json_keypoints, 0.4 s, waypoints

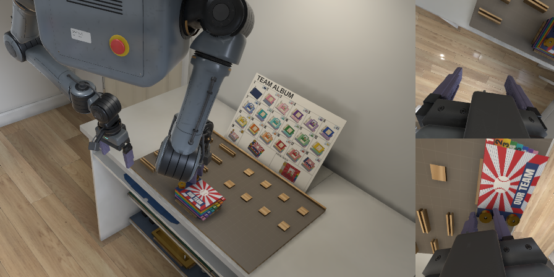R 218 -144 72, 0 0 -100, -100 10 0, 36. L 93 84 165, 17 -3 -99, -22 -98 0, 94. Base. Camera -803 -502 1053, 76 24 -60, 36 -93 8
{"right": {"points": [217.7, -143.6, 191.8, 245.6, -146.4, 71.9, 189.9, -141.1, 71.8]}, "left": {"points": [72.5, 88.4, 283.4, 80.4, 28.8, 164.9, 105.2, 140.1, 165.5]}, "base": [0.0, 0.0, 0.000]}

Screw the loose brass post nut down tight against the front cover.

{"right": {"points": [218.2, -143.9, 192.1, 245.6, -138.5, 72.1, 190.7, -149.1, 72.1]}, "left": {"points": [72.5, 88.2, 283.4, 80.3, 28.5, 164.9, 105.1, 139.8, 165.4]}, "base": [-0.1, 0.2, 0.000]}
